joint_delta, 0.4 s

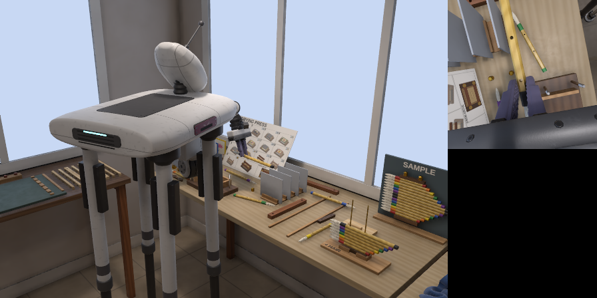R joints -64 95 70 121 60 92 48, 604 -49 985, -11 -31 -94, -93 36 -1, 13. Torso joints 572. Base. Camera -1072 -856 1665, 83 45 -33, 48 -88 -1

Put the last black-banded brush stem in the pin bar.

R609569455558451426321487
